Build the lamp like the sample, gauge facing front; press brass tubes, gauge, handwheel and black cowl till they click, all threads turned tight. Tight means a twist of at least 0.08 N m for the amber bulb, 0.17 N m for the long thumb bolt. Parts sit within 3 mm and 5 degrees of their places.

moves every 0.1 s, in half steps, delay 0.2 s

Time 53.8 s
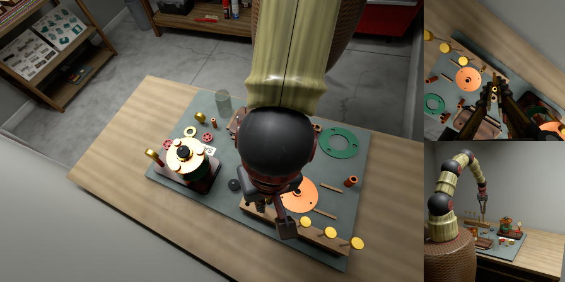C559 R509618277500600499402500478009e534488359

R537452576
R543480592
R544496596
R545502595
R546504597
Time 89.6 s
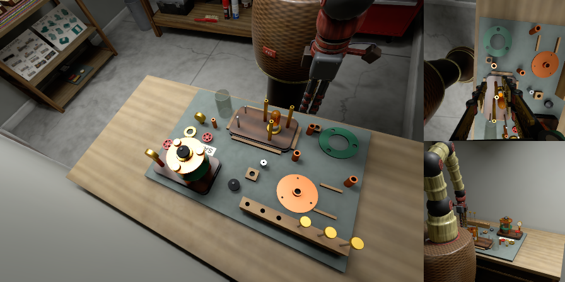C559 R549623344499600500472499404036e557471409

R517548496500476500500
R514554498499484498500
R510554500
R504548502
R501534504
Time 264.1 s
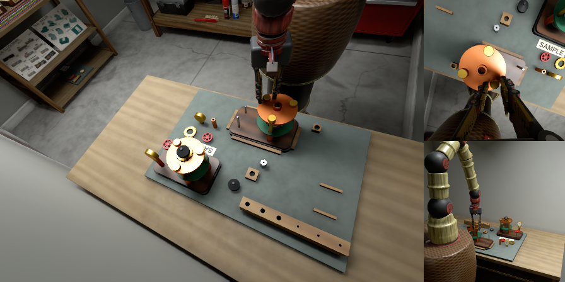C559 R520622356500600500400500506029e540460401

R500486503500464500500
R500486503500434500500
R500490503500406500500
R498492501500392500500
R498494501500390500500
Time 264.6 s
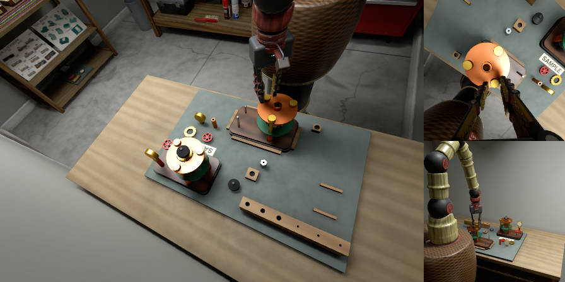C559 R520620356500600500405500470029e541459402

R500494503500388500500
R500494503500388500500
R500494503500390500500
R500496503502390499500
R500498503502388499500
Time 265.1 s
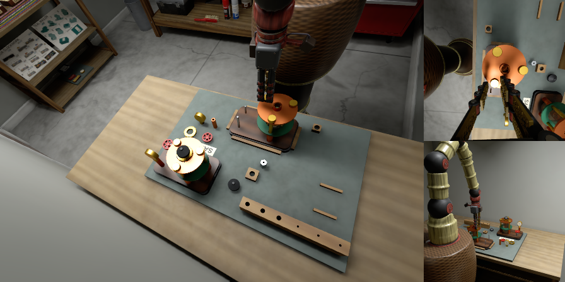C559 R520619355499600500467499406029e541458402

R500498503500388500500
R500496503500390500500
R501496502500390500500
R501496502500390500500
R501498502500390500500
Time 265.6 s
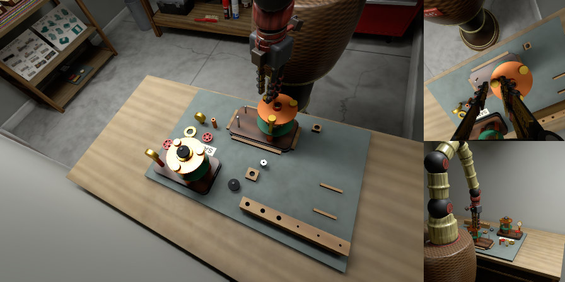C559 R520619355499600500563500423029e541458402

R500498503500388500500
R501498504500388500500
R503500503500390500500
R503500503500390500500
R500502503500388500500
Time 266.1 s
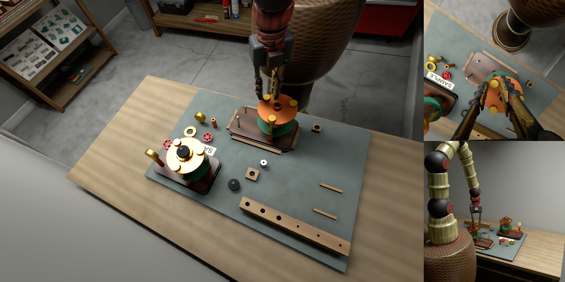C559 R520619355500600500597500524029e541458402

R500500503500388500500
R501500504500390500500
R501502504500394500500
R501506504500420500500
R500506503500450500500
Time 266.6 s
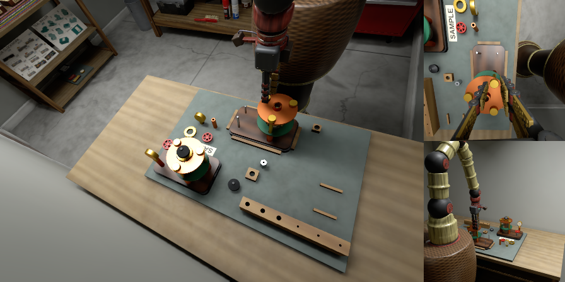C559 R520620355500600500530500595029e540459401

R500504503500476500500
hold
hold
R501496504
R501496504498500501486
hold
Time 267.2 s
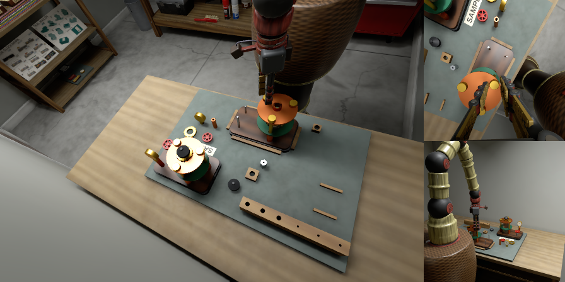C559 R520622355500600500497500600029e540460400

hold
hold
hold
hold
hold
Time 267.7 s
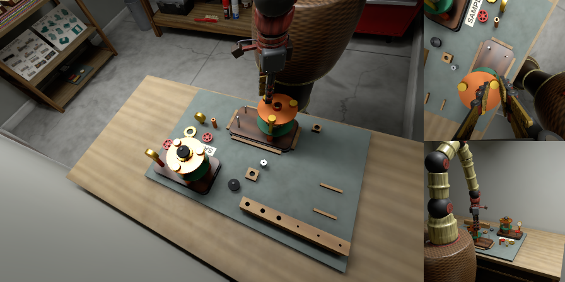C559 R521622355499600499497501600023e540460400

hold
R501498504502506499500
R500498503500544500500
R500498503500586500500
R500498503500606500500
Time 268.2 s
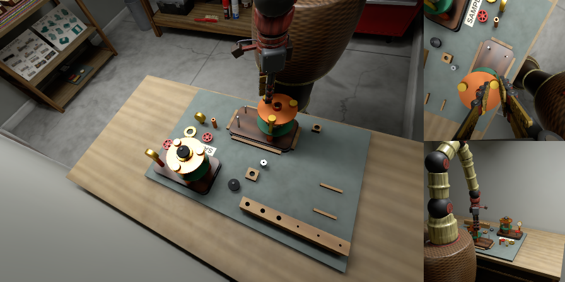C559 R521622355499600500499500600022e540460400

R500498503500610500500
R498498504500610500500
R499498506500610500500
R499498506500610500500
R499498506500610500500
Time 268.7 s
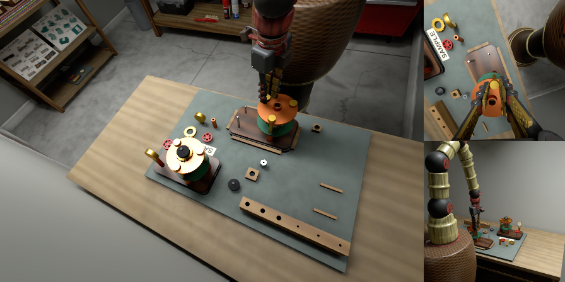C559 R520622355499600500578500562022e540460400

R499498506498610501500
R499498506498610501500
R501498507500610500500
R501498504500610500500
R499498506500608500500
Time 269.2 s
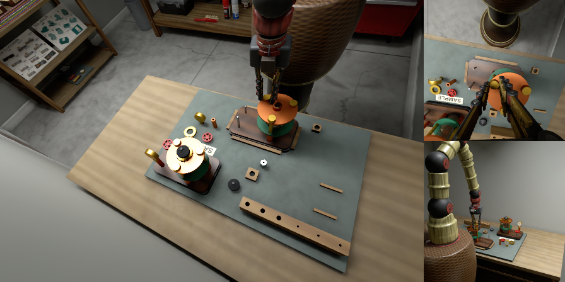C559 R520622355499600500594500466023e540460400

R499498506500610500500
R502498506500610500500
R502498506500610500500
R502498506498610501500
R502498506498610501500
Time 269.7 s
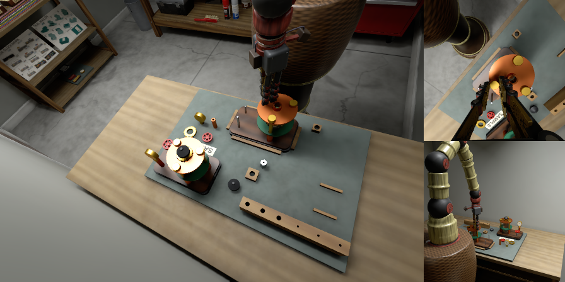C559 R520622355500600500521500402022e540460400

R502498506499610498500
R502498506499610498500
R502498506498610501500
R502498506498602501500
R502498506500564500500
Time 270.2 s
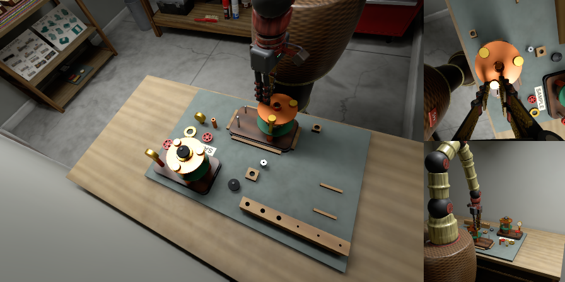C559 R520622355500600500428500431022e540460401

R501498504500526500500
hold
hold
R501496504500522500500
R501496504500542500500
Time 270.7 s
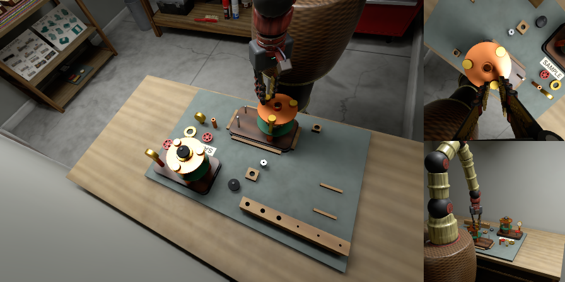C559 R520622355499600500404499472022e540460401

R501496504500532500500
hold
R501496504500504500500
hold
hold
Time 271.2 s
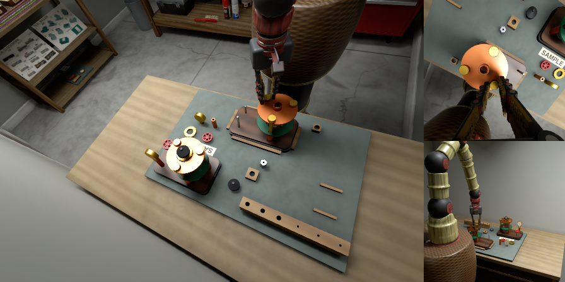C559 R520622355499600500400499491022e540460401

R501496504500500500510
R501496504500500500507
hold
hold
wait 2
R500494503
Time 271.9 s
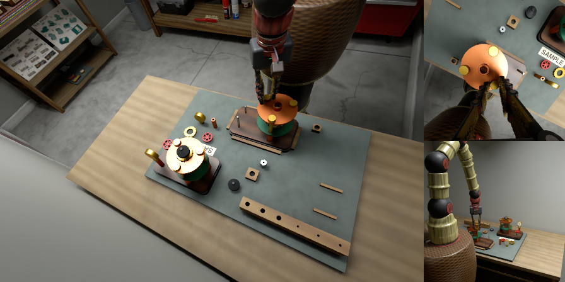C559 R520622356499600500400499492026e540460401

R498482501
R501470502500498500500
R510472497500484500500
R525482492500470500500
R547490479500464500500
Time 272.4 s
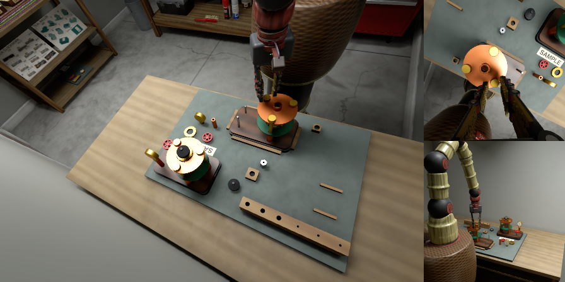C559 R521618355499600500400499491029e541458403

R567494468502462499500
R571498467502462499500
R562502472499458498500
R538502487499434498500
R513500500499406498500
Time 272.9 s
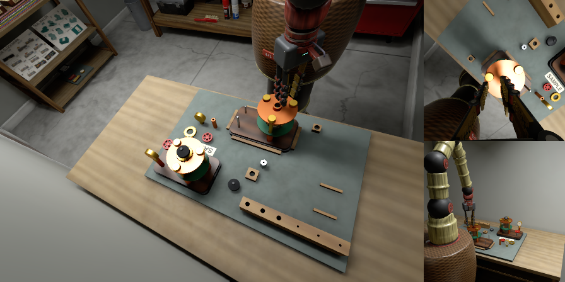C559 R535617348499600500409499458029e548458400

R498500504500392497500
R497500505500390497500
R500500503500390500500
R501500502500390500500
R501500502500390500500
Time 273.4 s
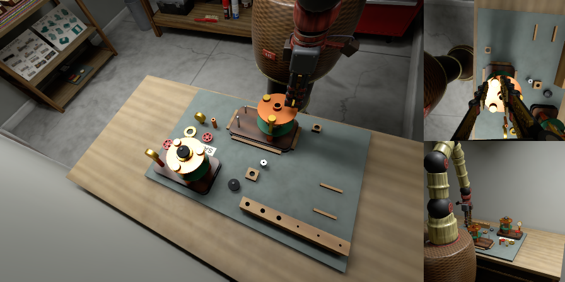C559 R538618347500600500476500403029e550458399

R500500503500390500500
R498500504500390500500
R498500504500390500500
R500498503500390500500
R501498504500390500500
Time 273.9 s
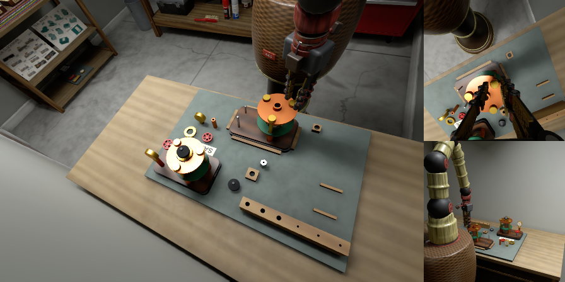C559 R538619347500600500570500429029e550459398

R500498503500390500500
R500498503500390500500
R500498503500390500500
R500500503500390500500
R500502503500390500500
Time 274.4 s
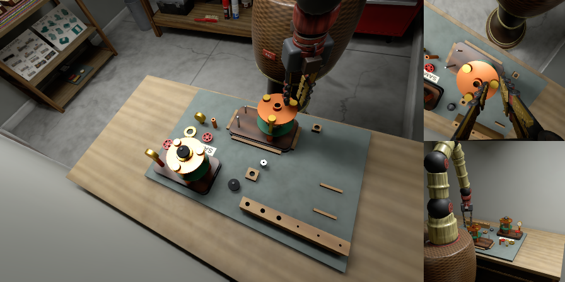C559 R538619347500600500597500522029e549459398

R500502503500388500500
R500500503500388500500
R501500502500390500500
R503502503500390500500
R501502504500390500500
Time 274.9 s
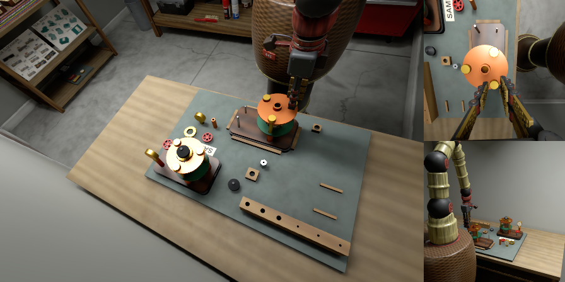C559 R538620347500600500531500595029e549460397

R500500503498390501500
R500500503498398501500
R501498504500436500500
R500498503500476500500
hold
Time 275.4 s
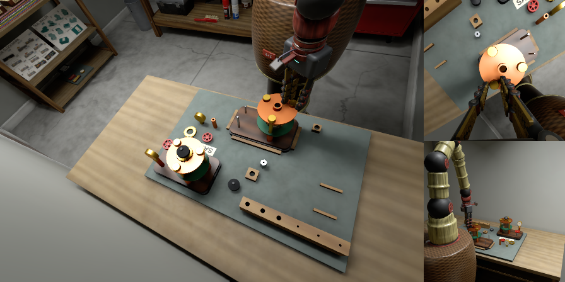C559 R538621347500600500440500580029e549460396

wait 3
R501496504500500500486
hold
R500496503500502500500
R500496503500510500500
R500496503500546500500
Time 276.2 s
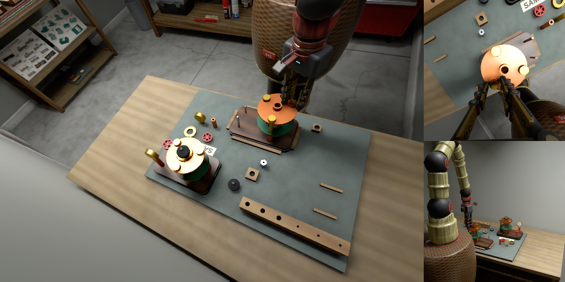C559 R538621347500600500437500577028e549460396

R500496503500584500500
R498496504498604501500
R498496504498608501492
R498496504500610500500
R499496506499610498500
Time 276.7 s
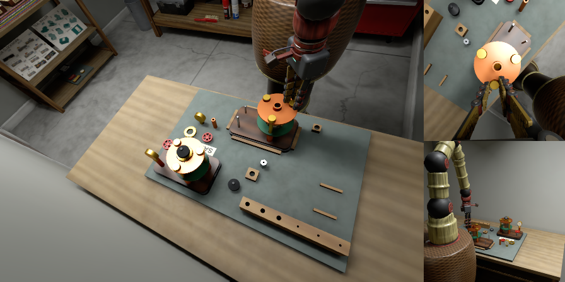C559 R538621346500600500484500599022e549460396

R499496506500610500500
R498496507500610500500
R499496508498610501500
R499496508500610500500
R501496507500610500500
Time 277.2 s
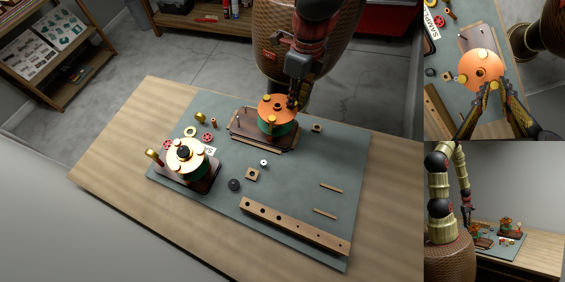C559 R538622346500600500575500566022e549460396

R501496507501610502500
R501496507500610500500
R502496509500610500500
R502496509500608500500
R504496507502608499500
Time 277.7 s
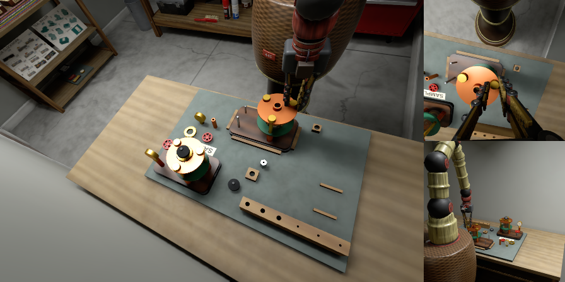C559 R538622346500600499595500470022e549460396

R504496507502610499500
R504496507500610500500
R504496507500610500500
R504496505499610498500
R504496505499610498500
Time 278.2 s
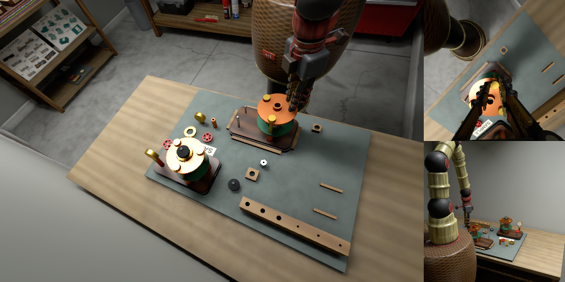C559 R538622346499600500525500403022e550460396

R504496505499610498500
R504496505499610498500
R503496503499610498500
R503496503499610498500
R503496503500602500500
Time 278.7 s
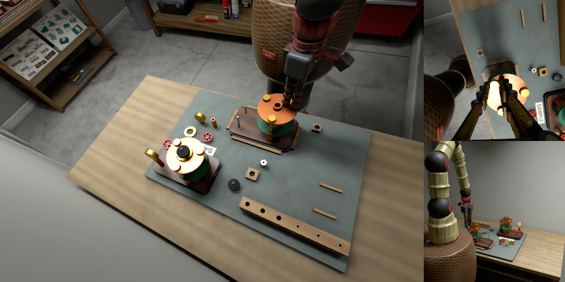C559 R538622347499600500431500427022e550461396

R501496504500564500500
R501496504500524500500
hold
hold
R501496504500500500510
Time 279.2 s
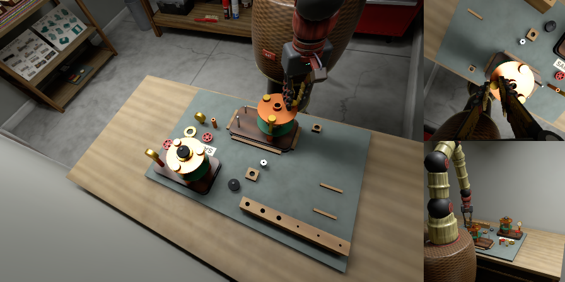C559 R538622347500600500401500488022e549461396

R501496504500500500507
hold
hold
hold
hold
R501496502500496500500
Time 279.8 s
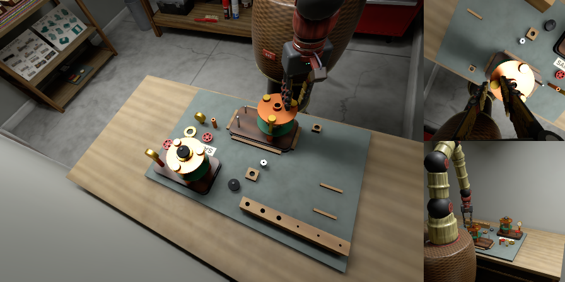C559 R538621347500600500401500489032e549461396

R501488502500484500500
R500480503498466501500
R500484503500434500500
R499492506500408500500
R500496503500396500500
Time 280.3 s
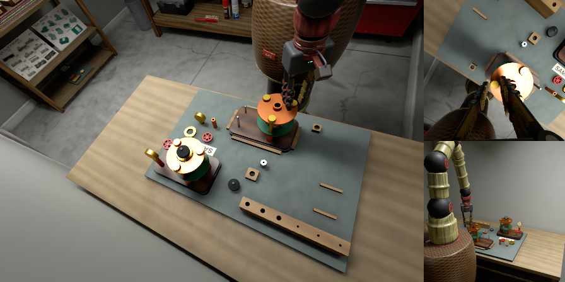C559 R538620346499600500403499477029e550459398

R500496503500394500500
R501498504502394499500
R499498506502394499500
R498496504500392500500
R500496503500392500500
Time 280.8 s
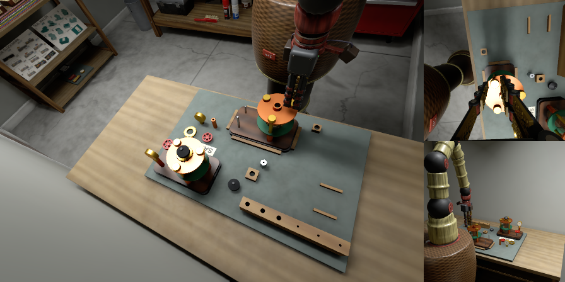C559 R538619347500600500460500408029e550459398

R501496504500394500500
R500498503500394500500
R500498503500394500500
R500496503500394500500
R500496503500394500500
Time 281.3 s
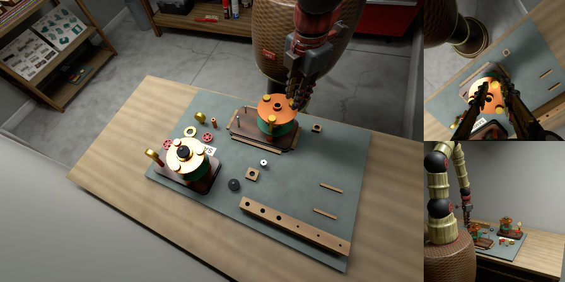C559 R538619347500600500555500416029e550459398

R500496503500392500500
R500498503500392500500
R500500503500394500500
R500500503500394500500
R500500503500394500500
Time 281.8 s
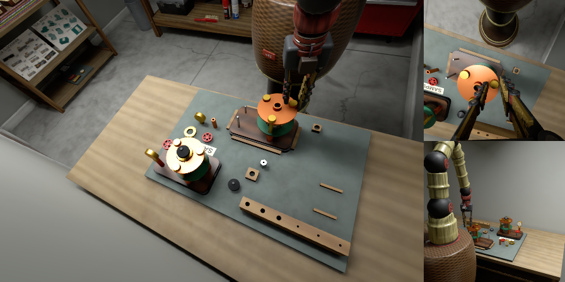C559 R538619347500600500600500500029e550459398

R500500503500394500500
R500502503500394500500
R501502502500392500500
R501502502500392500500
R500500503500394500500
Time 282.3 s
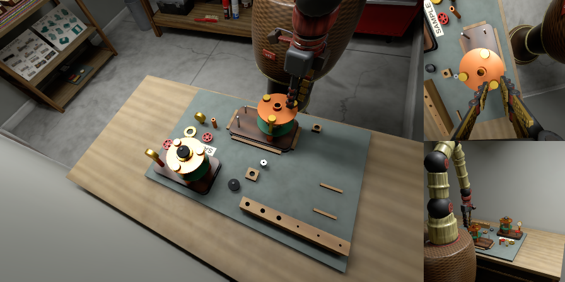C559 R538620347500600500555500583029e549460397

R501500504500394500500
R501500504498394501500
R500500503498400501500
R500498503500436500500
hold
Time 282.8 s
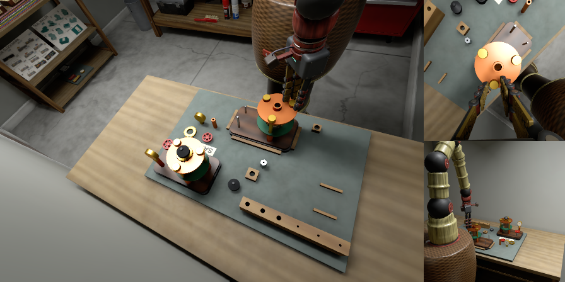C559 R538621347500600500461500592029e549460396

hold
hold
R500498503500500500486
hold
R500498503500502500500
R501496504500510500500
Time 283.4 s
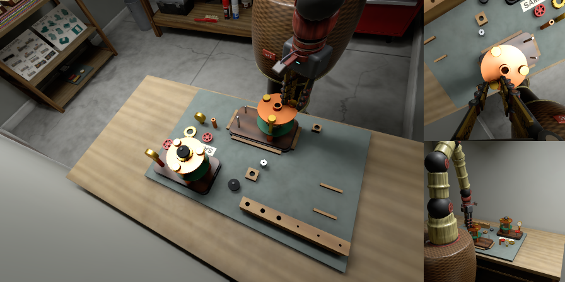C559 R538622347500600500437500577029e549460396

R501496504498546501500
R501496504498584501500
R501496504500604500500
R499496506499608498492
R499496506499610498500
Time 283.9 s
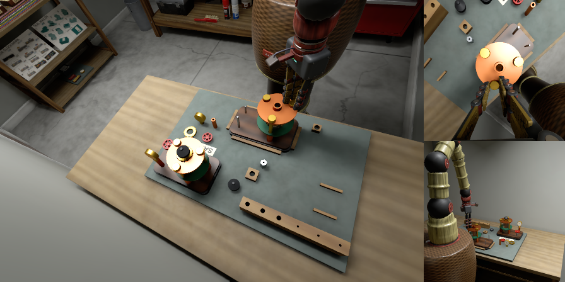C559 R538622346499600500474500597022e549460396

R499496506500610500500
R499496506500610500500
R499496506500610500500
R499496506500610500500
R501496507500610500500
